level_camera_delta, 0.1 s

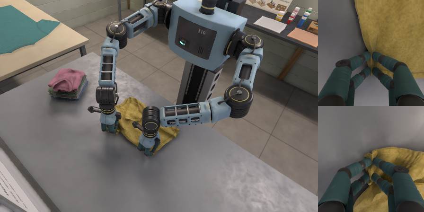R -158 770 536, 0 100 0, 17 1 99, 0, tips 18 -5 131, 19 10 132, -19 7 132, -19 -9 131. L 20 771 434, 0 100 0, 64 0 77, 0, tips 19 8 130, 19 -7 132, -19 -7 132, -19 9 131. Base. Camera 787, 6 74 67, 100 -9 0

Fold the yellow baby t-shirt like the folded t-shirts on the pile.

R501491502498503501500t500539464i500449441m500450441r500549443 L501498500499500501500t500462468i500550440m500550440r500450443
